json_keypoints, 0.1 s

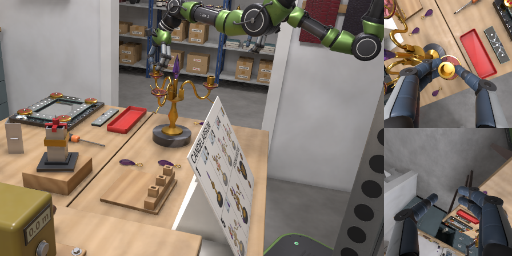R 565 -139 315, 41 2 -91, -80 49 -34, 38, tips 0 -28 146, 12 27 146, -12 27 146. L 693 323 255, -18 36 -91, 97 -6 -22, 23, tips 0 21 146, 12 -19 147, -12 -19 146. Base. Camera -289 1292 602, 58 -72 -39, -75 -65 9
{"right": {"points": [516.6, -141.0, 424.4, 588.4, -153.3, 324.7, 542.2, -124.6, 304.8], "thumb": [0.0, -28.1, 145.5], "index": [11.5, 27.2, 146.1], "middle": [-11.5, 26.7, 146.3]}, "left": {"points": [714.2, 279.6, 364.6, 713.5, 321.9, 250.3, 671.8, 324.6, 259.5], "thumb": [0.0, 20.7, 146.1], "index": [11.5, -19.1, 147.2], "middle": [-11.5, -19.3, 146.4]}, "base": [0.0, 0.0, 0.000]}

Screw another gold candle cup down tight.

{"right": {"points": [516.5, -141.1, 424.4, 588.2, -153.2, 324.7, 542.2, -124.7, 304.9], "thumb": [0.0, -27.3, 145.5], "index": [11.5, 27.3, 146.1], "middle": [-11.5, 26.8, 146.2]}, "left": {"points": [697.6, 275.8, 364.4, 703.4, 317.9, 251.3, 678.1, 328.3, 257.4], "thumb": [0.0, 14.8, 144.1], "index": [11.5, -14.7, 145.7], "middle": [-11.5, -17.0, 146.8]}, "base": [0.0, 0.1, 0.000]}
